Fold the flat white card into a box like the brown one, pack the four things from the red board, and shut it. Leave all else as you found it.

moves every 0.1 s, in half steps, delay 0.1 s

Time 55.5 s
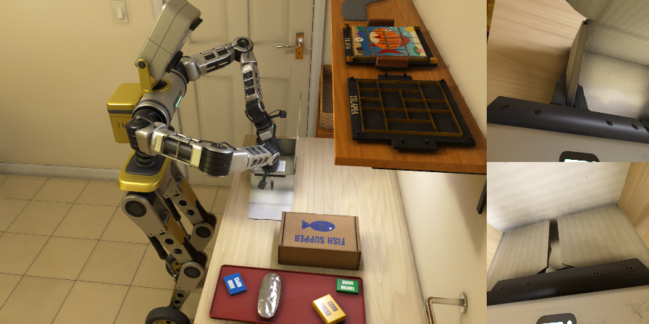C535 R517759596507587549401500514064e475681517 L527756640544590495488500401009e492671704

L505554505500500502507
L503554506
L503550506500498502507
hold
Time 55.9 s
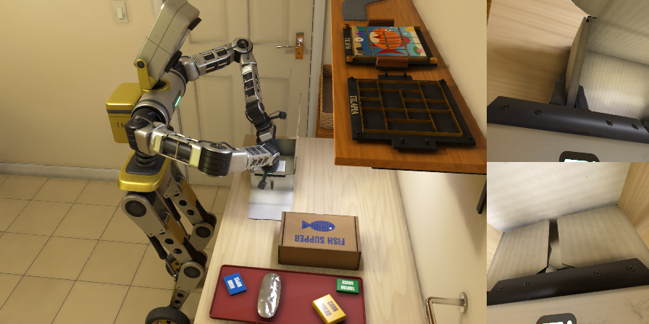C535 R517759596507587549401501514064e475681517 L527758640543590494488500401010e493673704

hold
R497498496502498502460 L504536501500500500490
R495458491502498502460e485472482 L504528499
R498416486504500499460e476452473 L504522497
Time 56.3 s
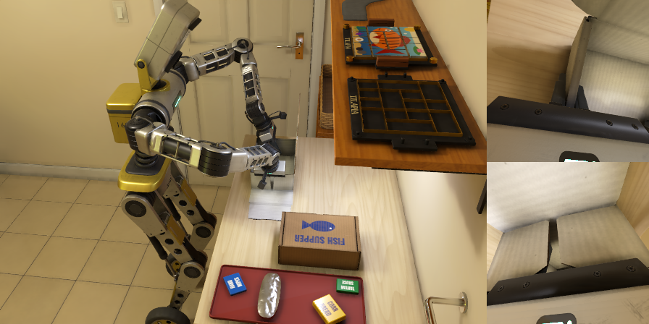C535 R517759595506587548401499513046e475680516 L527758640543590495488500401009e493673704

R495398476502496498477e467446466 L504518497
R492412459495482495500
R492434443489464491500
R492464424484442488500
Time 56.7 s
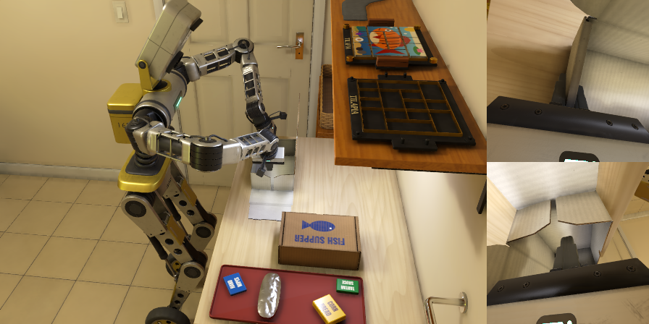C535 R515740590506587548400502508000e469671510 L527758640543590495488500401009e493673704

R492490410478424485500
R493504404475418483500
R495506406475416481500
R497510404475416481500e482492486
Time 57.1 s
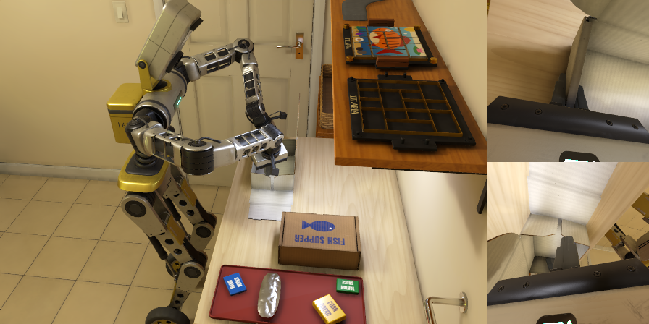C535 R513735572494594535410510458000e464670505 L527758640543590495488500401009e493673704

R497516406475418481500
R500538409477424483500
R500564415480430485500
R503586419480436487500
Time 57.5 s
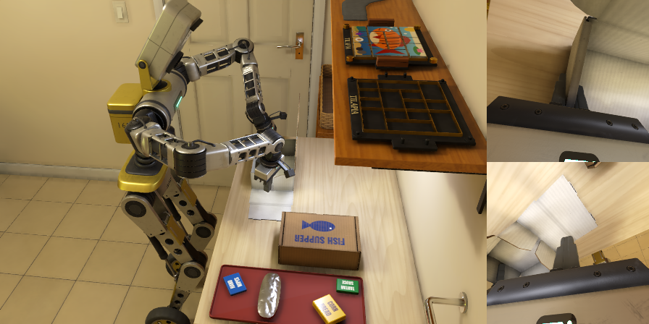C535 R512739551494599513451509413000e459670501 L527758640543590495488500401009e493673704

R504592429482444486500
R502562457489466491500e493516493
R500524486
hold
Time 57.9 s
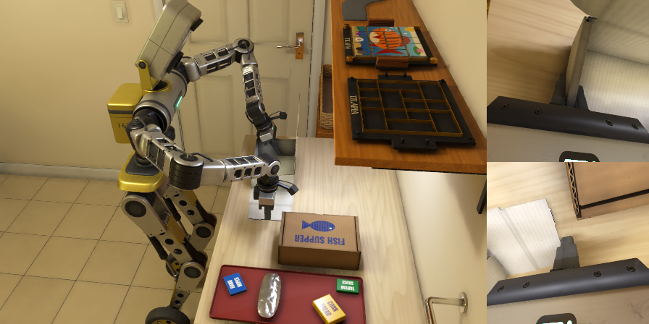C535 R512755537500600500488500401000e456676498 L527758640543590495488500401009e493673704

R502500500500500500500
hold
hold
R503516506
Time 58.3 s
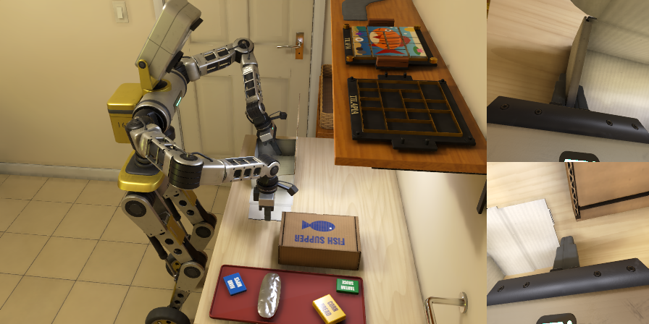C535 R512755537500600500489500401000e456676498 L527758640543590495488500401009e493673704

R501528508
R499532510
R499528510
R500518512
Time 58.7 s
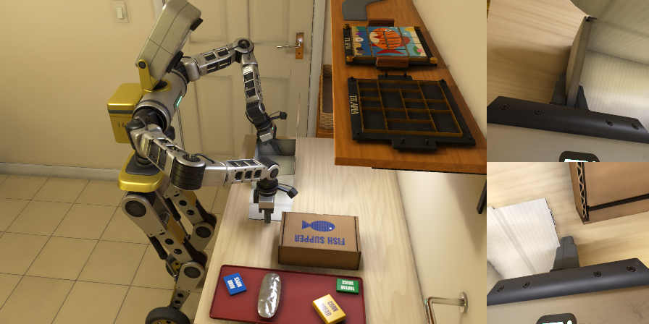C535 R511760538500600500488500401000e458677499 L527758640543590495488500401009e493673704

R502506514
R502496512
R503484508
R503472510506500499500
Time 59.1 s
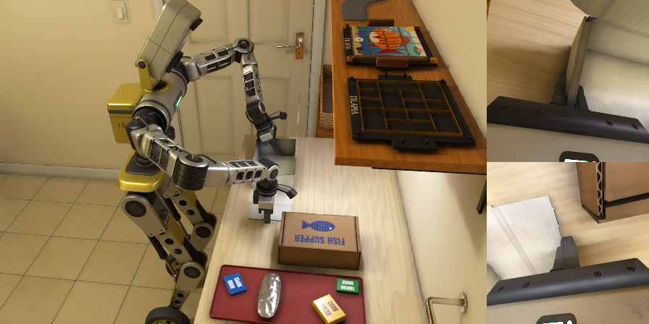C535 R511761540500600499488499401000e459678500 L527758640543590495488500401009e493673704

R504468514512500498500
R503464522522500499500
R504462530534498497500
R506472546548498495500
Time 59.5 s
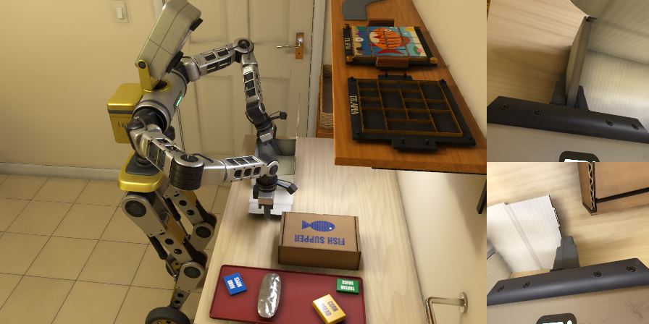C535 R511756541501600504488504401000e456677498 L527758640543590495488500401009e493673704

R508486557558500494500
R509510563552500495500
R509532551538500495500e498530498
R506540542526500496500e509522505
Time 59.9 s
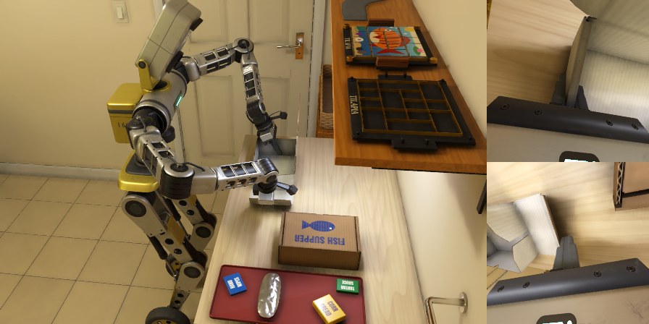C535 R513751551505591540489541409000e450681494 L528758640543590495488500401009e493672704

R503548536518500500500e516526510
R501536536512498502500e513524508
R500516540511498505500
R500498544511498505500
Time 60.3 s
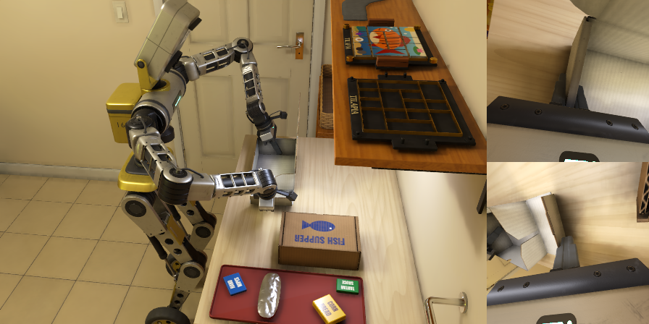C535 R514752555509584554491554417000e449684494 L528758641543590495489500401009e492672704

R501482550512498502500
R503464540512500500500
R505460534510500499500
R503476520506500499500 L499518494
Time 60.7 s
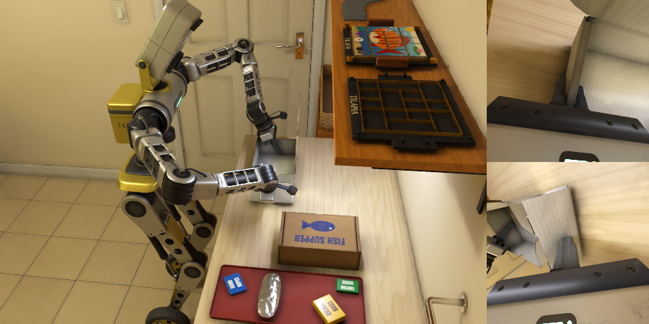C535 R514748563507580560491561421000e451685495 L528758640543590495488500401009e492673704

hold
R502500500
R502502502 L499518496
hold
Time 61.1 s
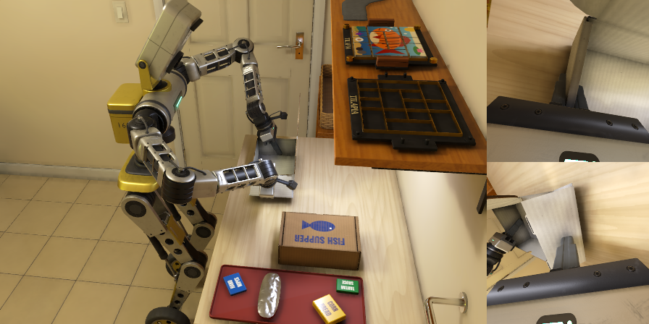C535 R514745565508578562491563423000e451684495 L528758640543590495488500401009e492673704

R503502504502498500540
R505504507504498499540
R510506511504500501540
R512508513506502501524
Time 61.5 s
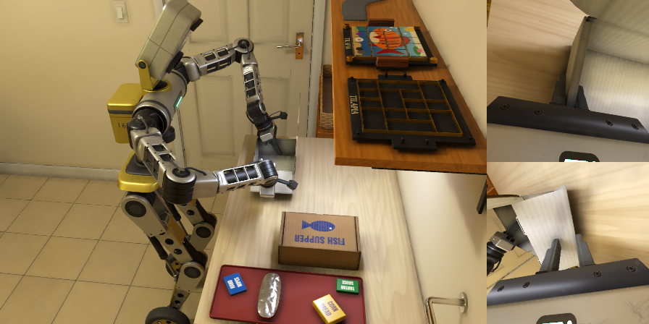C535 R514745566507577563492564423040e451685495 L528758640543590495488500401009e493673704

R510508515506502499500
R509504523
R511502537502500500500
R511498549e529490518
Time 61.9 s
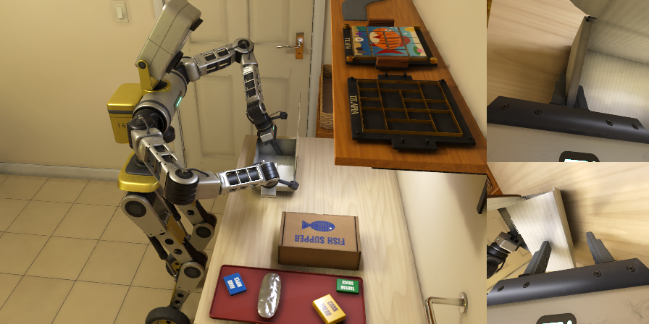C535 R516745570508575566491567426064e453686496 L528758640543590496489500401009e493673704

R511496553498502500500e533486522
R510490555492502501500
R509490551486500502500
R510494545470500502500
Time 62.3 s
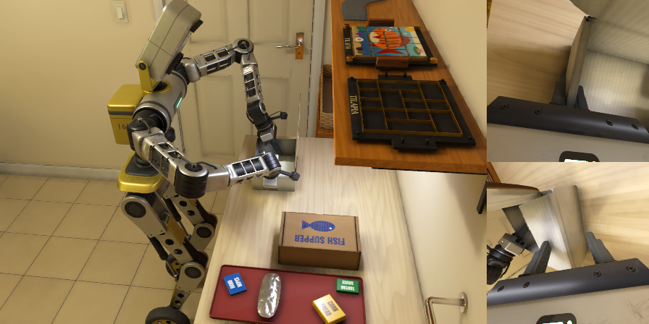C535 R518744581508576565491566425064e460684501 L528758640543590496489500401009e492673704

R511504537455502498500
R515512524446504489500
R519518507443506480500
R520522495446508471500
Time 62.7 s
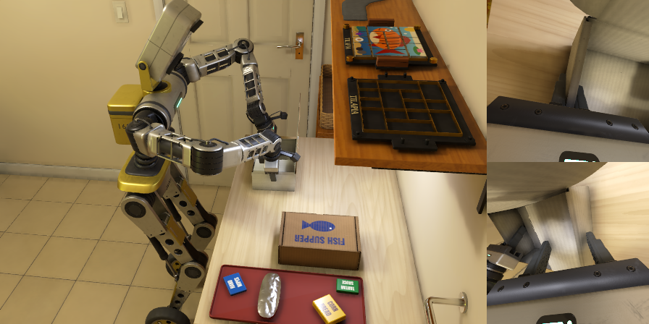C535 R520744589511591540491541409064e471672513 L528758640543590496489500401009e492673704

R517524490449510467500
R508530485459512465500
R502534484469510468500
R498542482483506480500
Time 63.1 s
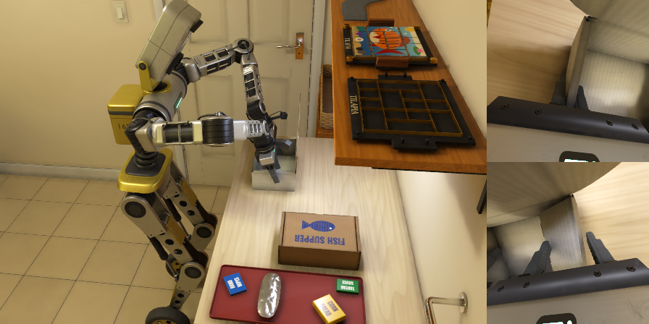C535 R522748587534594504490508401064e478661528 L528758640543590495489500401009e492673704

R498542484493502491500e512530502
R498530488e507526493
R499512494498502500500e504512497
hold
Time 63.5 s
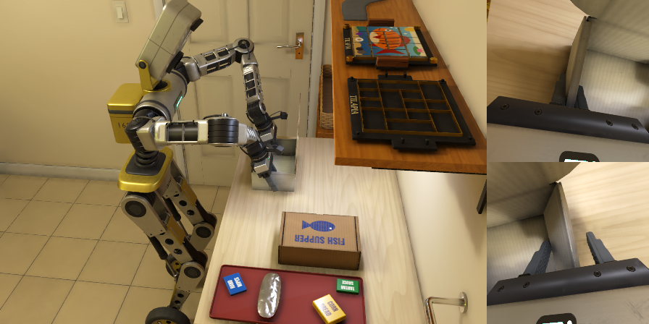C535 R522756584543590496488501401064e481665530 L528758640543590495488500401009e493672704

R502500502500500500500
hold
R502502500
R502502498500500500460
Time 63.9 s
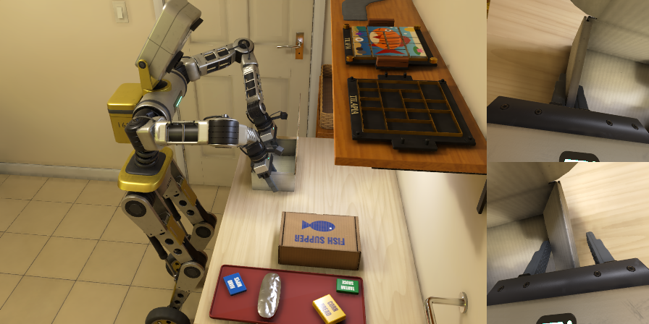C535 R522756584544590495488500401064e481666530 L528758640543590495488500401009e493672704

R501502494500500500460
R503502490498500500460
R503502492498500500490
R502502498500500500490
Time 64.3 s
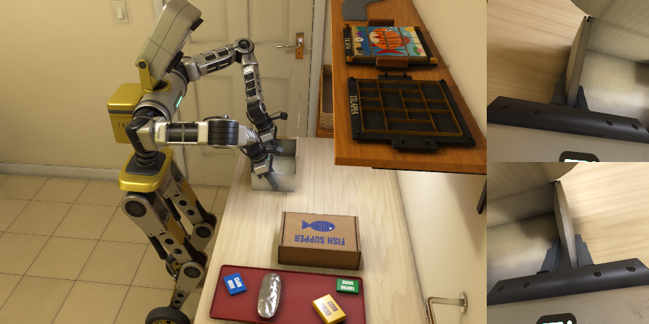C535 R521756583544590495488500401020e480666530 L528758639543590494488499401009e493673703

R502502502500502500484
hold
hold
hold
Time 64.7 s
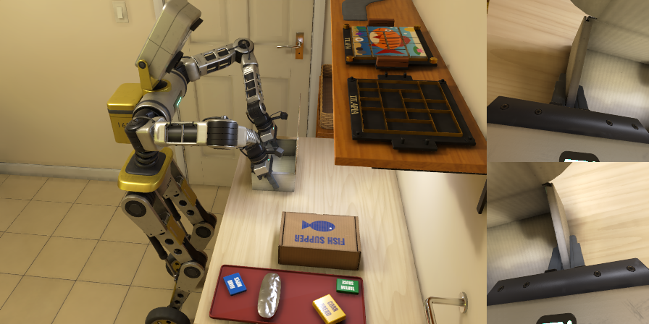C535 R522756582544590495488500401009e480666529 L528758639543590495488500401009e493672703

R501502506500500500500
hold
hold
hold
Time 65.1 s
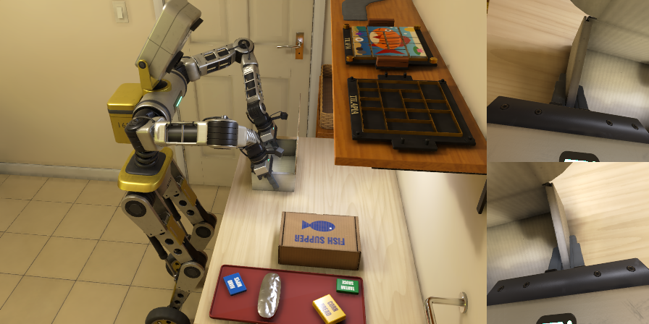C535 R522756582544590495488500401008e480666529 L528758639543590495488500401009e493672703

R501516506500500500507 L498522502500500498507
R501530504e506530497 L499528504
R501544504500500500507e507550495 L499534504
R500556502501500504507e508550499 L497540505
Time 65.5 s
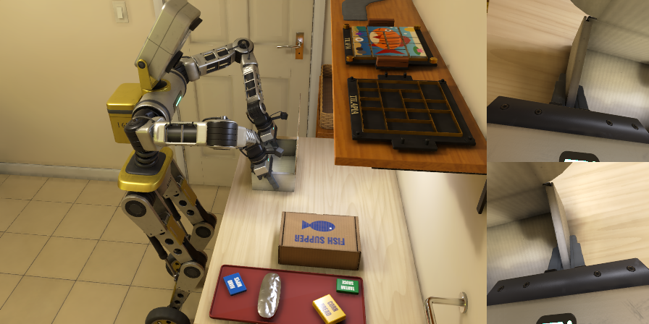C535 R522756582545589495488500401009e480667528 L528758639543590495488500401009e493673703

R500554502 L497542505500500498507
R502548502500500500507
hold
hold
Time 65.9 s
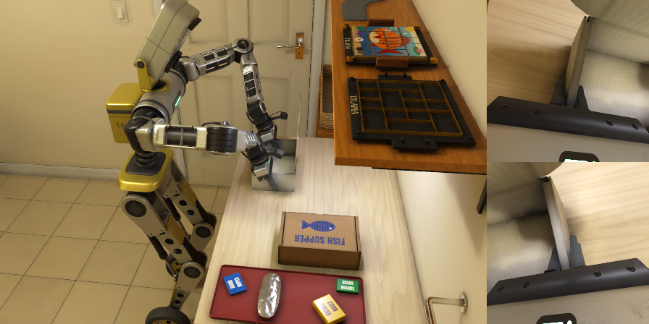C535 R521758582542590495488500401010e480670527 L528758639543590494488499401009e493673703

hold
R502534502500500498521 L497532505500500498521
R502524502 L497522505
R504510501 L499510506
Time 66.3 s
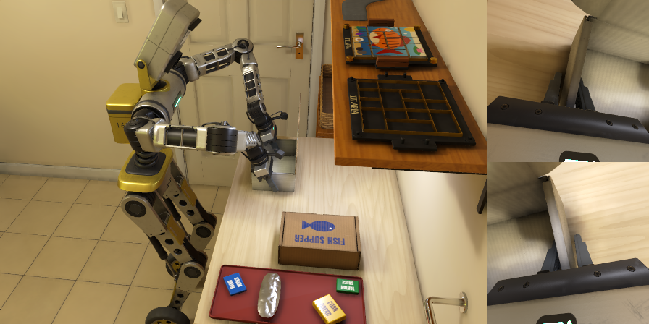C535 R521759582541591495488500401031e480670527 L528758639542591494488499401030e493673703

R504494499 L499496506
R498462500 L491462505
R488426504499502494500 L482428504
R478408503 L476410503500500498500e476444519
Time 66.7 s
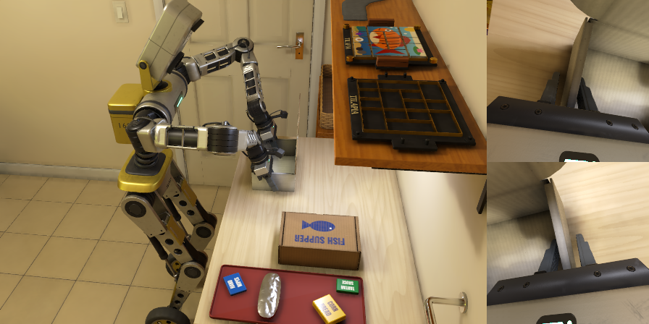C535 R521755582542591495488500401030e479668526 L527755640542591495489500401030e491671705

R477414497500500500500 L471412510502500502500
R478438485501500508500 L455422524501500510500
R474460473502500516500 L437434543502500518500
R473476463501500520500 L425442555503500522500
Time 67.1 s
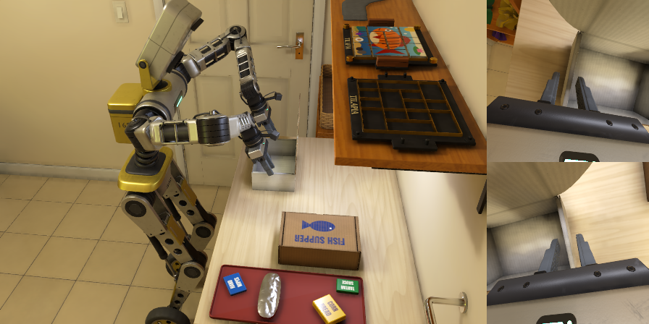C535 R516738581541591495488500401030e474658522 L520736643540591495489500401030e485660712

R472484457501500522500 L417446560504500526500
R472488457503500522500 L414448564504500528500
R474488461503500522500 L419452560504500526500
R483492476 L449470537502500516500
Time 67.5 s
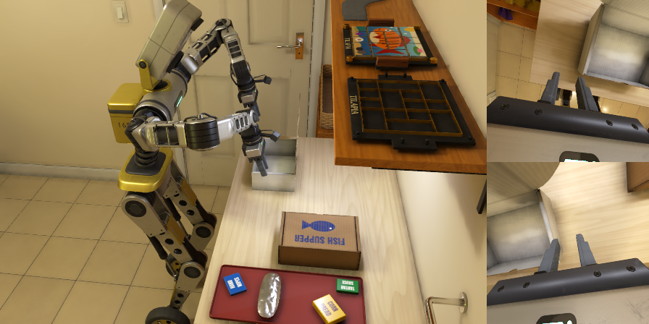C535 R510733573526596497488500401030e466656513 L503723655524597497488500401030e470658725

hold
hold
hold
hold
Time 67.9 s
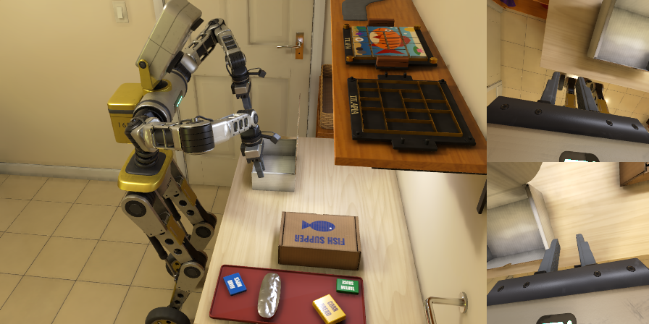C535 R508732570521598498488500401030e464656510 L497719660518598498488500401030e465659730

R500502500500500502500
L498500500
L496500501
R500500500
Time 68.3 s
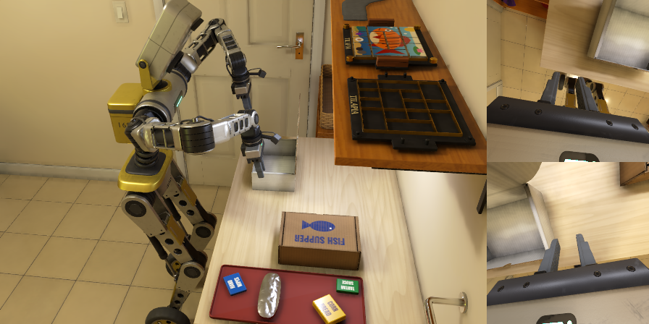C535 R508732570520598498488500401030e464656511 L497719660517598498488500401030e465659730

Re498492502
Le498492498
hold
B500500502
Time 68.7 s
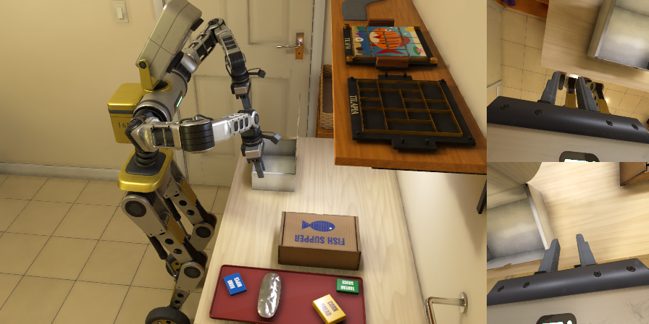C535 R508732570520598498488500401030e464655511 L496719660518598498488500401030e465659730

B500500511
B500500525
B500500540
R500500502 L498500502 B500500553
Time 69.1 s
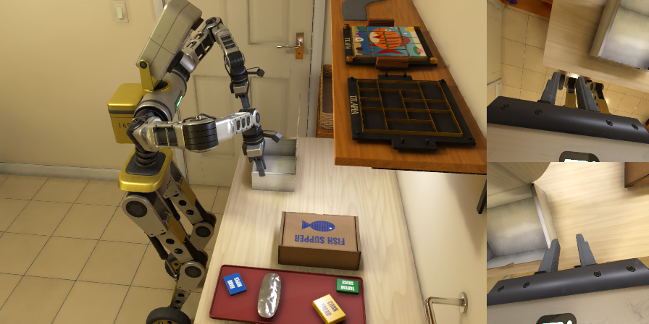C535 R509732573520598498491500400030e468655513 L495719663518598499492500400030e461658731

B500500562
R500500502 L498500502500498500500 B500500569
B500500572
B500500572
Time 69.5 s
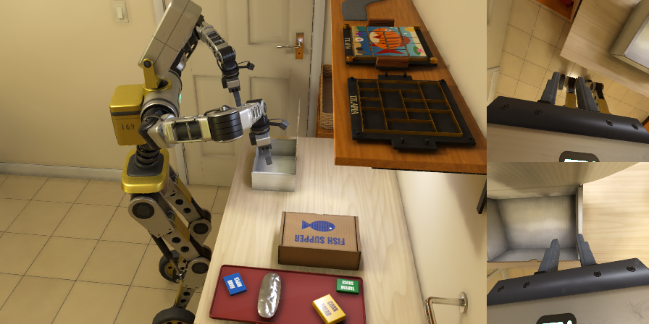C535 R515732592520598502509500400030e485655525 L485719678518598502510500401030e439658739

B500500569
B500500562
B500500552
L502500498 B500500540
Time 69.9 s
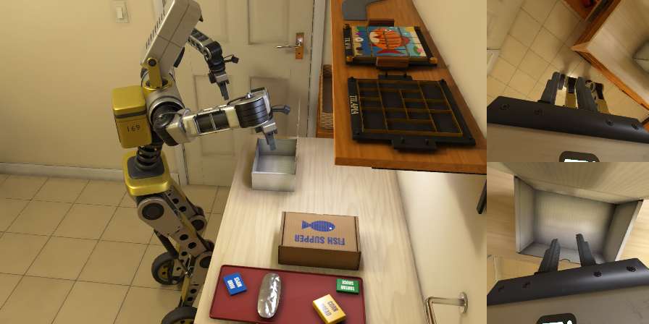C535 R518732615519598506530500404030e502655543 L470719693517598505531500405030e413658743

B500500527
B500500512
R502500498 L502500500
hold
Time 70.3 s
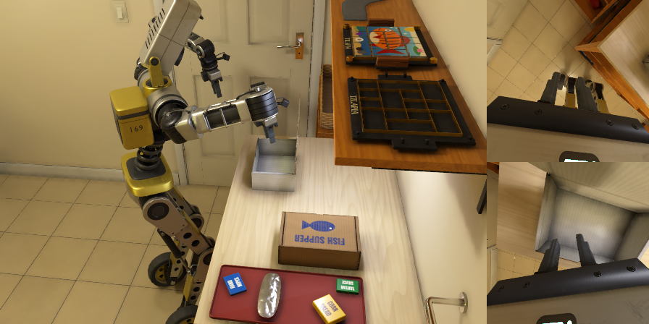C535 R518732625519598508538500407030e508655552 L463719698516598507539500408030e402658743

R500500498
hold
hold
hold
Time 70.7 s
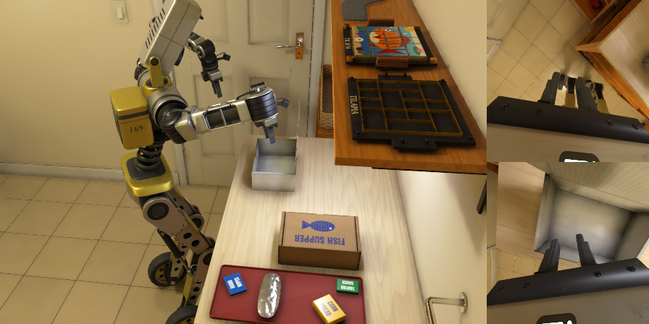C535 R518732624519598508538500407030e508655551 L464719697516598507539500408030e403658743

R510502444499514496540
R519502390497528494500
R522502366497532494500
R522504368497532492500
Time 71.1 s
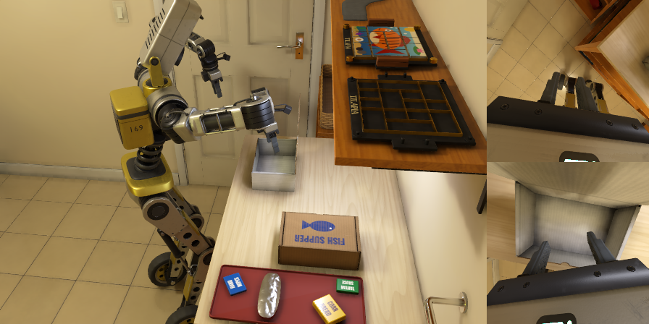C535 R520732609522597504525498403071e505657541 L464719697516598507539500408030e403658743

R520504368497532492500e438564385
R522504366497532492500e426576391
R521504362495534493500
R522502366495534493500
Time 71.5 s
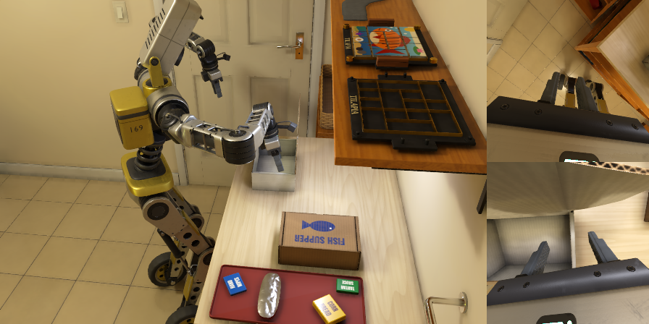C535 R525733581528596497502496400070e491669516 L464719697516598507539500408030e403658743

R522502366495532493500
R522504366495532493500
R522504364497534494500
R522502364497534494500
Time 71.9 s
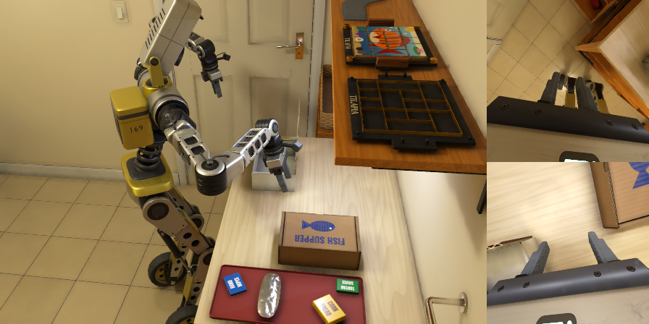C535 R529734552531594487477494403070e472683502 L464719697516598507539500408030e403658743

R522502364495532493500e433546483
R522502366495532493500e446542491
R522502366495534493500e459530496
R522502364495534493500e467518496
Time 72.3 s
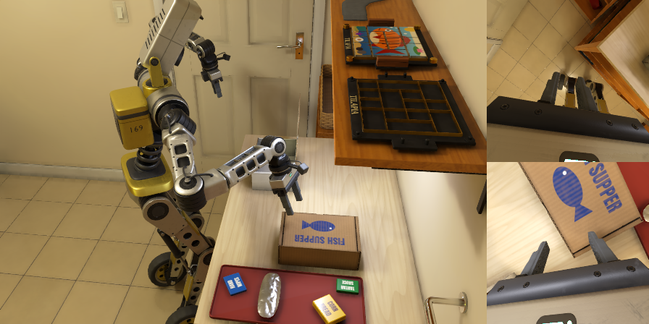C535 R534734523531593478454494411070e457694498 L464719697516598507539500408030e403658743

R520502364495532493500e478514499
R520502366497532492500e488508500
R522502366497534492500e498502500
R522502366495534493500e510496501
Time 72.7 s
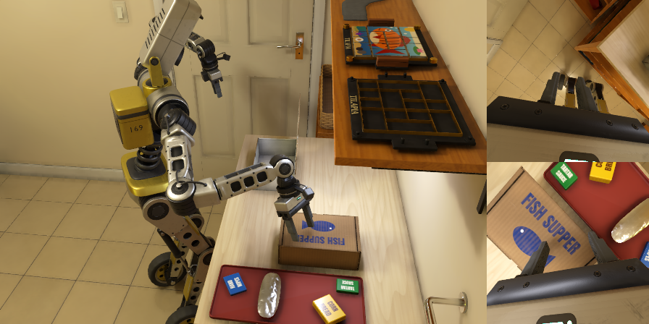C535 R538735495529591469434496425070e452697497 L464719697516598507539500408030e403658743

R522500366495532491500e518492502
R522500366495532491500e529484502
R522500366495532493500e539472505
R523506374497530492500e555462507
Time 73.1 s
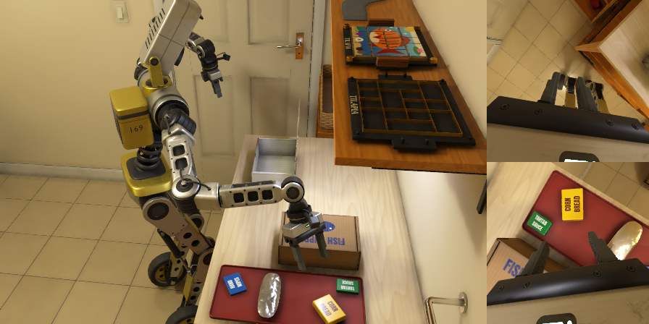C535 R541736469526589461419498441070e456695498 L464719697516598507539500408030e403658743

R538528406497522494500
R550550441497514496500
R540536470
R520510487
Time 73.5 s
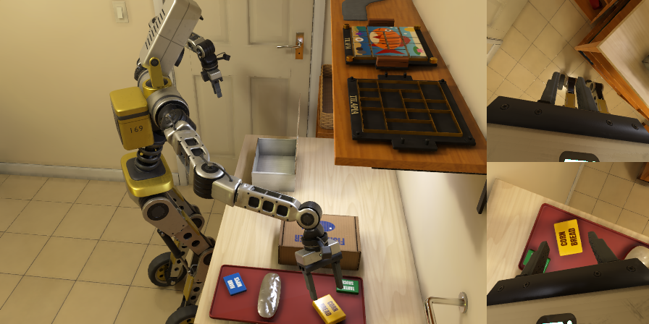C535 R549743448521587456410500456070e470685501 L464719697516598507539500408030e403658743

R506500497498500498500
hold
hold
hold
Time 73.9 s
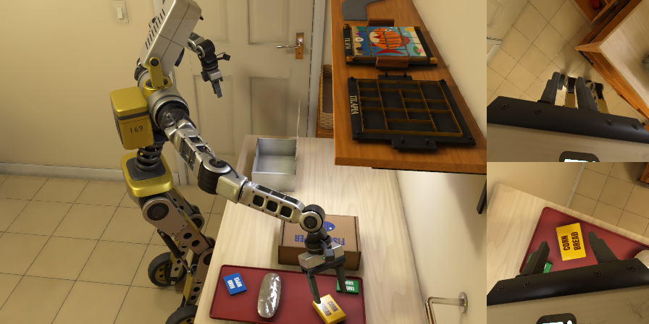C535 R550744447521587455410500457070e474683503 L464719697516598507539500408030e403658743

hold
R500498500
R498496500
hold
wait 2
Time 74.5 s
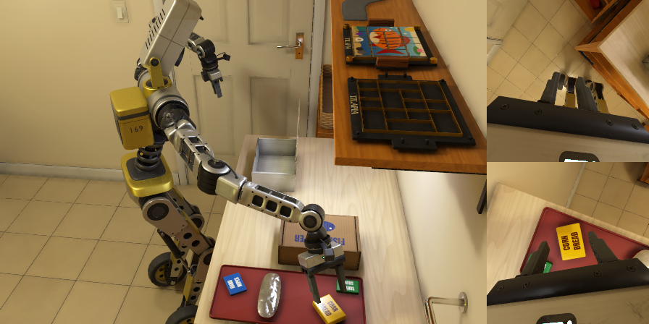C535 R550743447522587455410500457070e474684503 L464719697516598507539500408030e403658743

R502526498
R503550494
R501554492
R501544496
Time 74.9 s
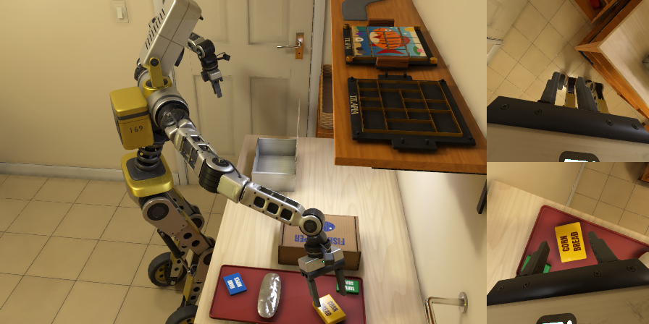C535 R550749447522587455410500457070e477683504 L464719697516598507539500408030e403658743

R500538498e516512510 Le500500502
R500532500
R498522500
R500508500
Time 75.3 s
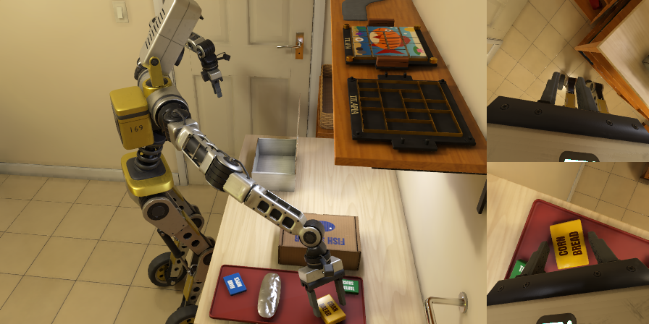C535 R550757446522587455410500457070e481685507 L464719697516598507539500408030e403658743

hold
hold
R500500500500500500497
hold
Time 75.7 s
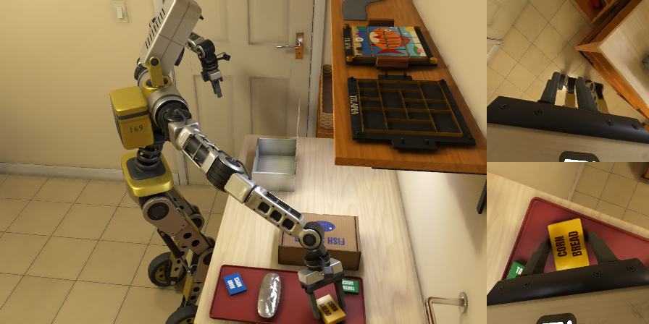C535 R550758446522587455410500456069e481685507 L464719697516598507539500408030e403658743

R500500500500500500497
hold
R500500500500500500497
hold
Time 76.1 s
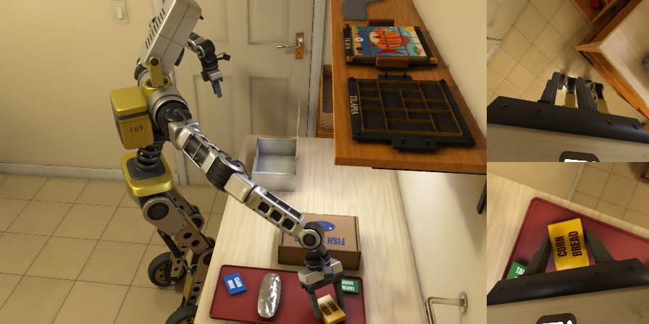C535 R550758446522587455410500457061e481685507 L464719697516598507539500408030e403658743

R500500500500500500497
hold
R500500500500500500497
hold
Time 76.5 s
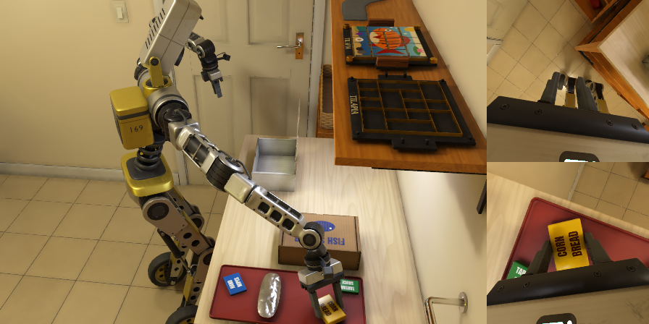C535 R550758446522587455410500457056e481685507 L464719697516598507539500408030e403658743

R500500502500500500497
hold
R500500500
hold
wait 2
